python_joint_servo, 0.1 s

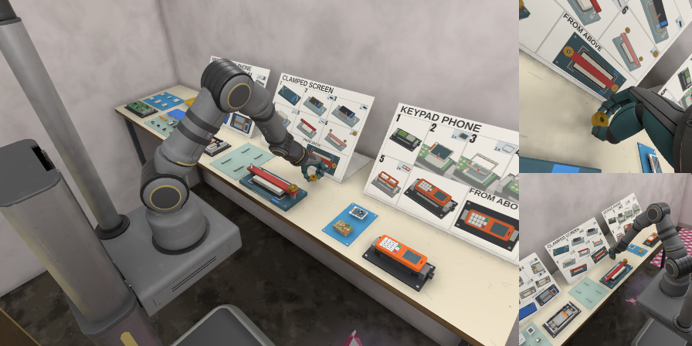R joints 27 37 25 116 58 -24 -55, 534 -52 33, 7 -2 -100, 94 -34 7, 21, tips 12 22 104, 20 56 105, 5 56 105. Torso joints 565. Base. Camera -132 -576 680, 51 62 -59, 73 -68 -9
arm.servo_j([0.465, 0.639, 0.438, 2.028, 1.018, -0.412, -0.968])
arm.gripper.move(0.021)
arm.move_thumb(0.012, 0.022, 0.104)
arm.move_index(0.020, 0.056, 0.105)
arm.move_middle(0.005, 0.056, 0.105)
torso.move(0.565)
base.move(0.000, 0.000, 0.000)

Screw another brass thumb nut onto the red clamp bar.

arm.servo_j([0.446, 0.468, 0.390, 2.067, 1.172, -0.238, -1.170])
arm.gripper.move(0.006)
arm.move_thumb(0.014, 0.039, 0.099)
arm.move_index(0.018, 0.046, 0.102)
arm.move_middle(0.005, 0.049, 0.103)
